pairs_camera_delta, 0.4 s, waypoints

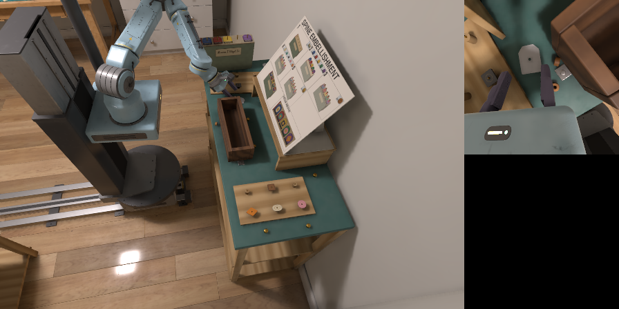R -6 -265 1173, 65 58 49, -30 79 -54, 52. Base. Camera 1670, 4 -55 -83

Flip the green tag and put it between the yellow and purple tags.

position x=+27 y=+21 z=+20 | base forward=+0 left=+0 turn_left=+0.0
